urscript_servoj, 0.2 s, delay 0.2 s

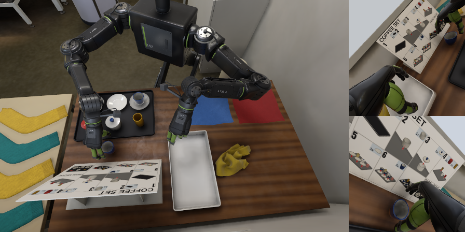R joints 89 15 -89 69 -116 61 -137, 636 -6 93, 0 0 -100, 95 31 0, 88, tips 15 -5 124, 24 98 126, 6 98 126, -10 40 66, -21 39 59. L joints 78 66 -63 123 64 -85 55, 464 268 160, 0 0 -100, -100 -3 0, 70, tips 15 -4 125, 24 -89 126, 6 -90 125, -10 -40 66, -21 -39 60. Torso joints 319. Base. Camera 690 359 802, -41 -18 -90, -42 91 1
servoj([1.5465, 0.2576, -1.5578, 1.2084, -2.0197, 1.0595, -2.3896]) # right
rq_move(21) # right
set_thumb([0.015, -0.005, 0.124]) # right
set_index([0.024, 0.098, 0.126]) # right
set_middle([0.006, 0.098, 0.126]) # right
set_ring([-0.010, 0.040, 0.066]) # right
set_little([-0.021, 0.039, 0.059]) # right
servoj([1.3614, 1.1507, -1.1069, 2.1396, 1.1103, -1.4807, 0.9615]) # left
rq_move(68) # left
set_thumb([0.015, -0.004, 0.125]) # left
set_index([0.024, -0.089, 0.126]) # left
set_middle([0.006, -0.090, 0.125]) # left
set_ring([-0.010, -0.040, 0.066]) # left
set_little([-0.021, -0.039, 0.060]) # left
set_torso([0.319])
set_base([0.000, 0.000, 0.0000])

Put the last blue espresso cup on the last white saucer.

servoj([1.5462, 0.2654, -1.5581, 1.2177, -2.0207, 1.0599, -2.3877]) # right
set_little([-0.022, 0.039, 0.060]) # right
servoj([1.3615, 1.1447, -1.1079, 2.1407, 1.1074, -1.4841, 0.9668]) # left
set_middle([0.006, -0.091, 0.125]) # left
